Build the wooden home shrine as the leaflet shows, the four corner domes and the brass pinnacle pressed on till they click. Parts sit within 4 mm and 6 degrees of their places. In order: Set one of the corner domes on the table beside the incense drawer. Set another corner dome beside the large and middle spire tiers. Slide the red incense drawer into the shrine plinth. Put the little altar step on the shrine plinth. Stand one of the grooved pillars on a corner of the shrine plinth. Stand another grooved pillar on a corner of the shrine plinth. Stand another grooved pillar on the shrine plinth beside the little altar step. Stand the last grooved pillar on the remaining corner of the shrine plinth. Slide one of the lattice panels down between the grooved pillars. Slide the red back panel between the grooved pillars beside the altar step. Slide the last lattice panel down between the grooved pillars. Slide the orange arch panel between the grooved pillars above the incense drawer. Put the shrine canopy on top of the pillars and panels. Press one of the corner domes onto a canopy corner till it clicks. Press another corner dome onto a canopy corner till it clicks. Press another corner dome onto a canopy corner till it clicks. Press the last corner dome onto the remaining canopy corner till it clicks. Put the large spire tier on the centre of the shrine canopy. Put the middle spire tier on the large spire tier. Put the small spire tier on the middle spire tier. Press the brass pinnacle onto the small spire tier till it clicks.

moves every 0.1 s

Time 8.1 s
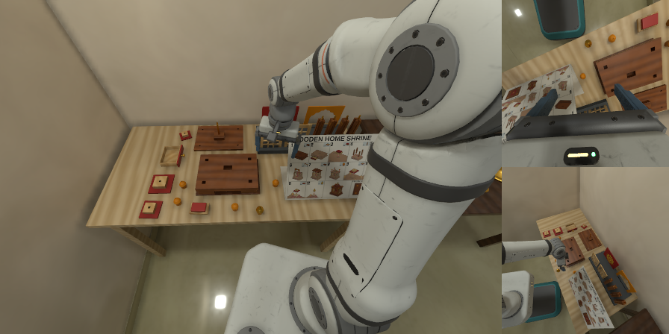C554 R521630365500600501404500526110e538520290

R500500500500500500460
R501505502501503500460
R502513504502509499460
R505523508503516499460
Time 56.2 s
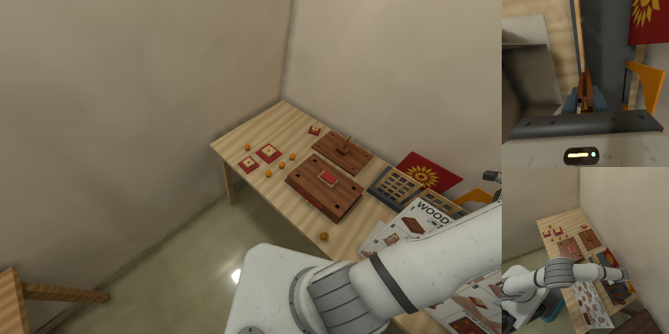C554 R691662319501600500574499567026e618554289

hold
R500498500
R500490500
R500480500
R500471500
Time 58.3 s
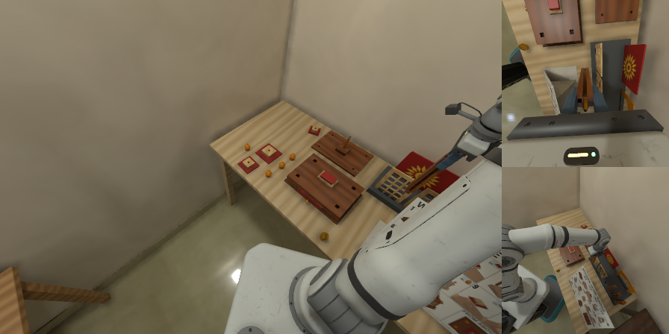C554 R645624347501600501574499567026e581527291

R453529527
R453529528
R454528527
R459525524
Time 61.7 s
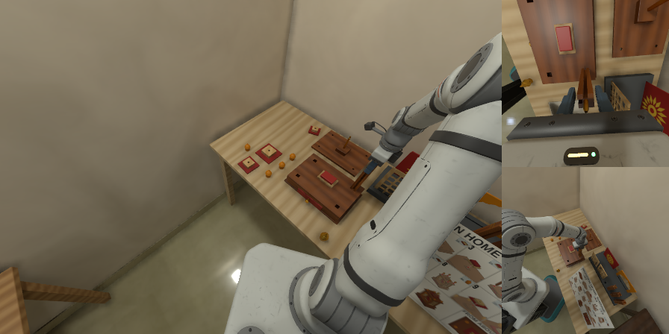C554 R614654365501600501574499567041e577533307

R500497499
R500486499
R500474500
R500463500
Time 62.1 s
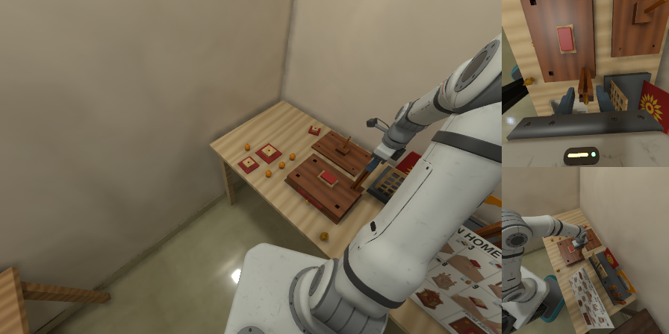C554 R614649365501600501574499567041e575531305

R503461498
R512469492
R524480485
R538490476
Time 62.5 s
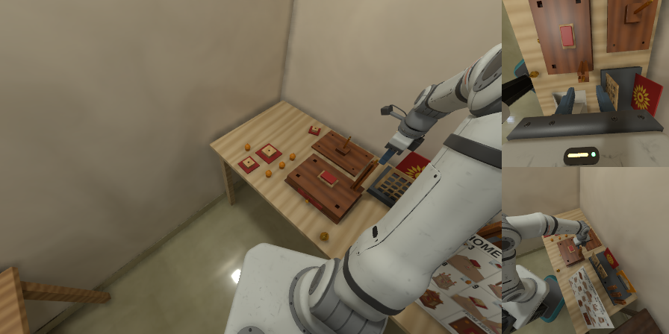C554 R620636362501600501574499567041e573527298

R547497470
R552502467
R553505466
R553506466
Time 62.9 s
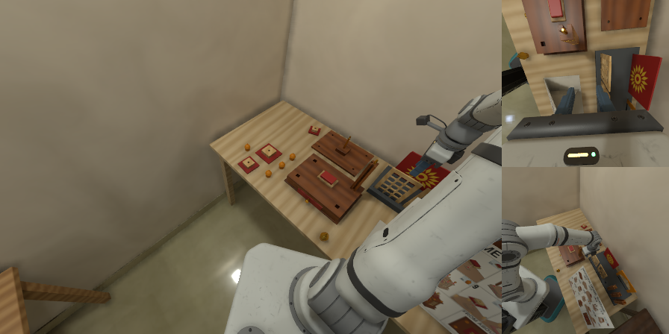C554 R638635350500600501574499567041e582529294

R552506466
R552506466
R553506466
R553506466
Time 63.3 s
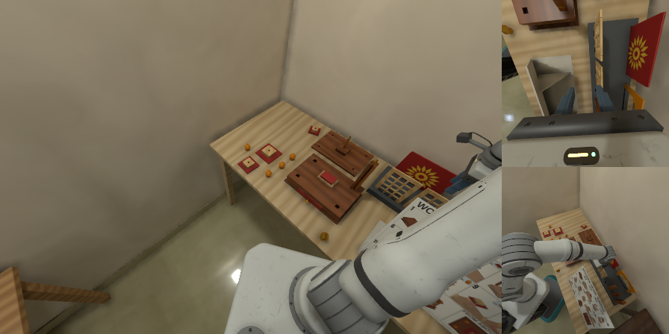C554 R664638333500600501574499567041e595534290

R553506466
R552506466
R551506467
R548506469
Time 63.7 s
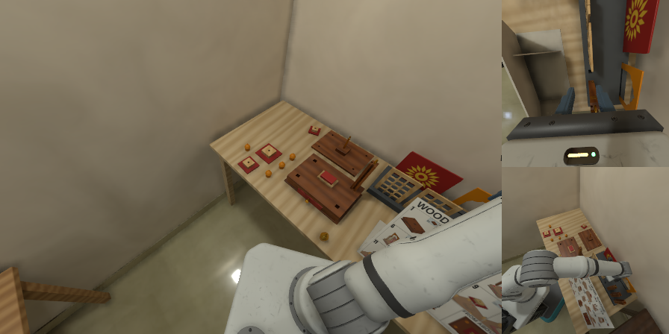C554 R686641318500600501574499567041e608542286

R542507473
R531507480
R520505487
R509502494
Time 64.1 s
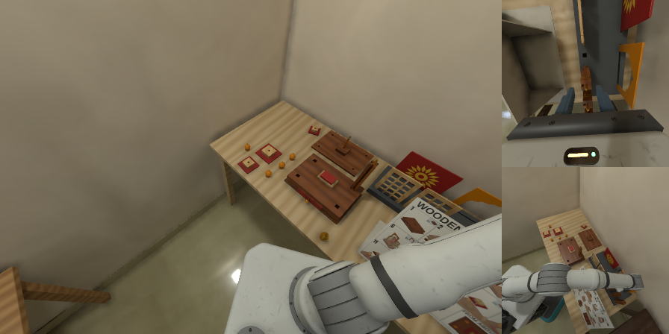C554 R699643309500600500574500567041e618550283

hold
hold
hold
hold
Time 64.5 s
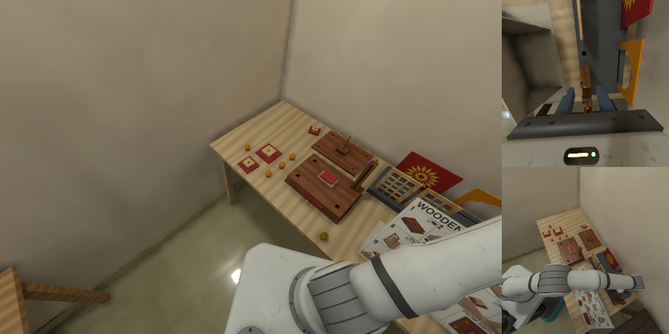C554 R701643308501600500574499567041e618550282

R500507500
R500515500
R500524500
R500528500
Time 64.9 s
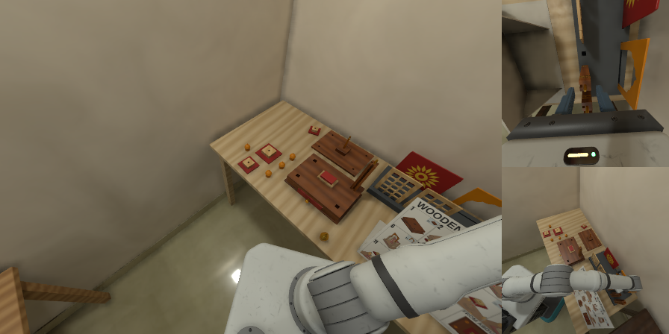C554 R701649308501600500574499567041e620553283

R500528500
R501525500
R500519500
R500513500
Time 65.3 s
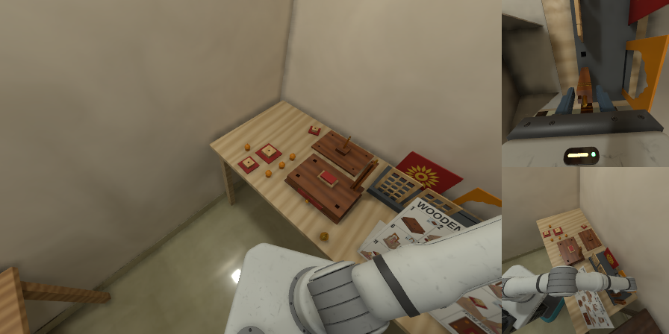C554 R701659309501600500574499567041e623557284

R500506500
hold
hold
R499500500499500500460
